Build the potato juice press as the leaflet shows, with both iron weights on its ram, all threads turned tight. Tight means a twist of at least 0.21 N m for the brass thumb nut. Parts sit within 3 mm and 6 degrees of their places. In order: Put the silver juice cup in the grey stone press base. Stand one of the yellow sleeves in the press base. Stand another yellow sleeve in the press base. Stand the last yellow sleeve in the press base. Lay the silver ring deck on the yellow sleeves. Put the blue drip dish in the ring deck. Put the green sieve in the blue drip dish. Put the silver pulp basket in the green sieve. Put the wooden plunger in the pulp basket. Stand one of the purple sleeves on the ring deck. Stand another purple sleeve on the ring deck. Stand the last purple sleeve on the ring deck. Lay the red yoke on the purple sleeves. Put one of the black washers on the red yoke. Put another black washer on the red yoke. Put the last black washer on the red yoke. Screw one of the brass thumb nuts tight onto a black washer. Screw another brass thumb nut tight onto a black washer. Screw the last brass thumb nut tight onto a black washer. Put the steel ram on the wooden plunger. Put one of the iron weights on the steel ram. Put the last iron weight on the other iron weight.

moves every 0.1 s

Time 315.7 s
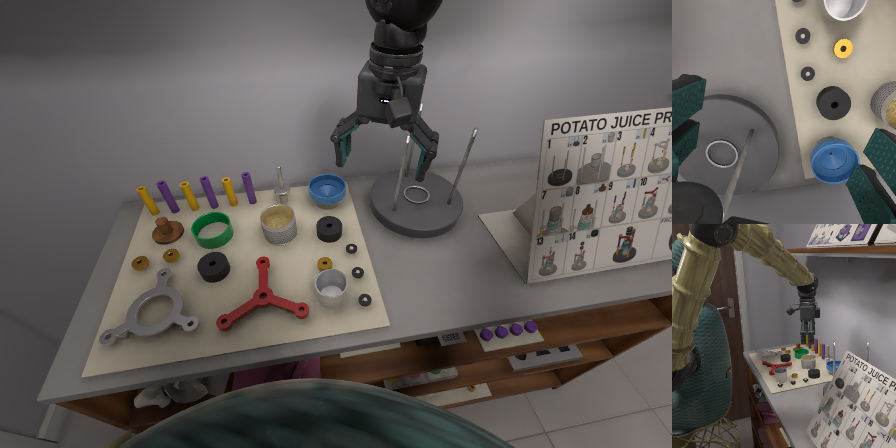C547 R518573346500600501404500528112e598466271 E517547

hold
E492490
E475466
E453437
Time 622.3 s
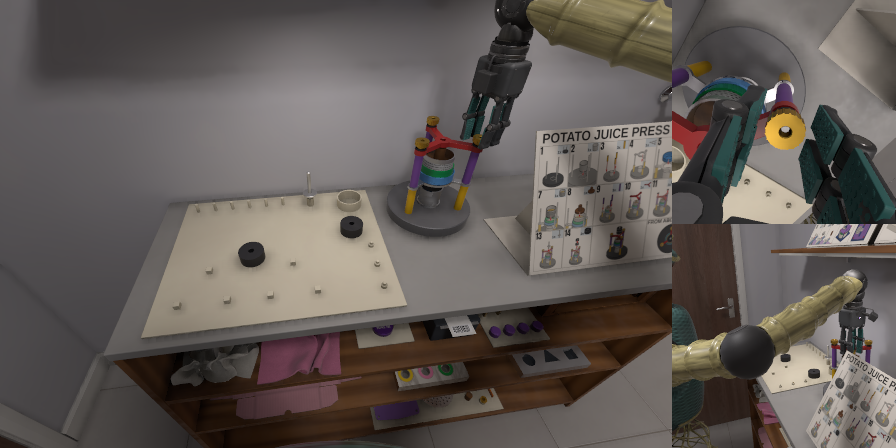C541 R578573402500600500557500418039e652536310 E497541

R500500500500449501500e501508503
R500500500500449500500
R499500500500449500500e500506503
R499499499500449500500
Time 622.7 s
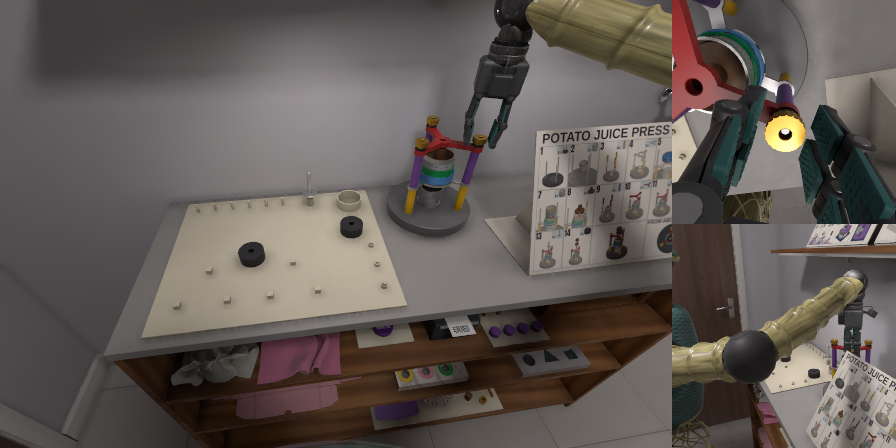C541 R578573402500600499598500480039e652539311 E497541

R500499499500448500500e501507502
R500499500500449501500
R499500500500460501500
R499500500500481500500
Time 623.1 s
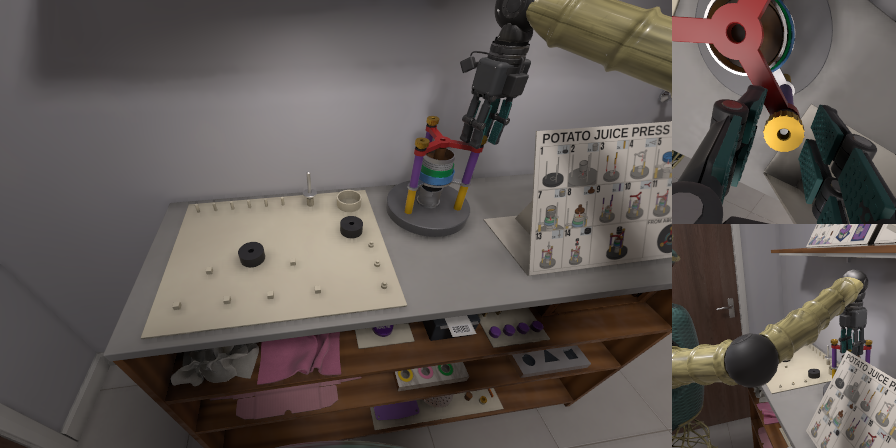C541 R578573402500600499590500543039e652541312 E497541

hold
hold
hold
R500500500500500500478
hold
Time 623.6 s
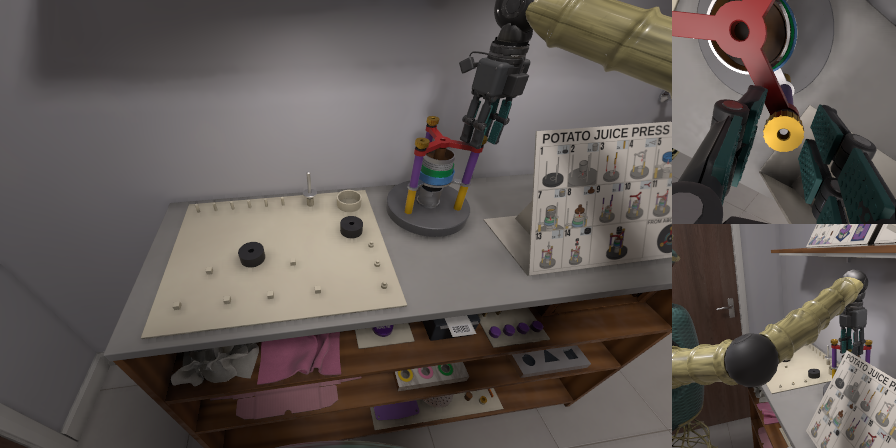C541 R578573402500600499590500544033e652541312 E497541

hold
hold
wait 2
R499500499500512500500e501502500
R499500499500532500500
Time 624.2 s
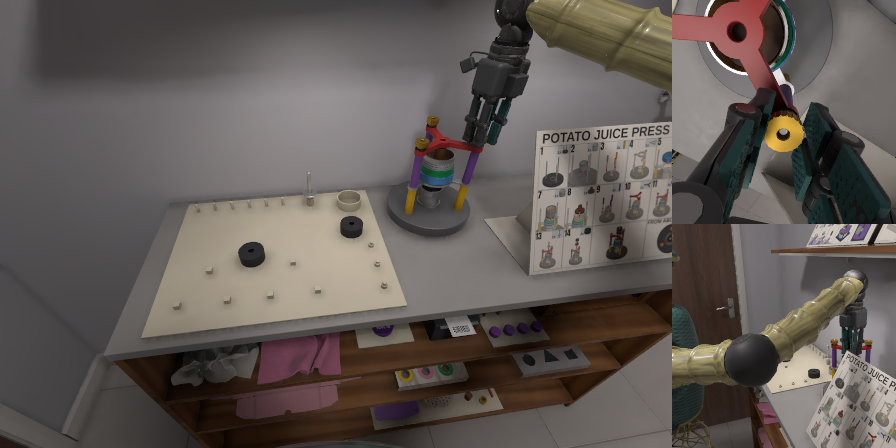C541 R578573402500600500593500537026e652542312 E497541

R499500499500546499500e500496498
R499500499500551499500
R498500499500551500500e499495499
R498500499500551500500
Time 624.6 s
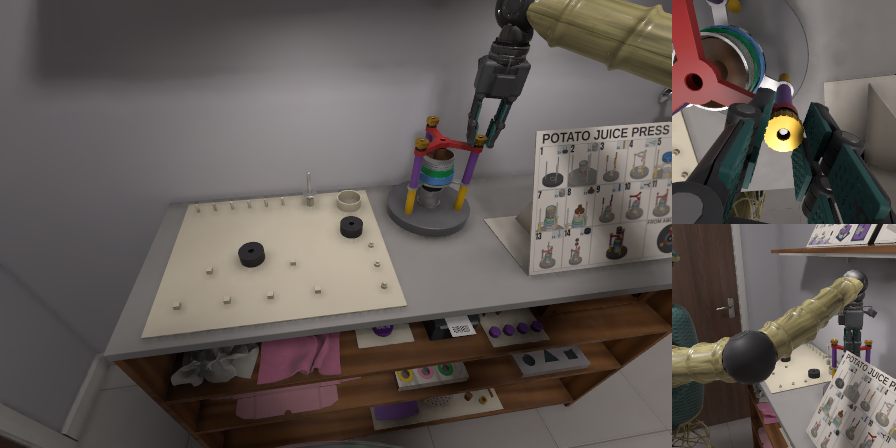C541 R578573402500600500594500467026e652539311 E497541

R498500499500552500500e499494498
R498500499499552499500
R498500500499551500500e498493499
R498500500500551500500e499495499
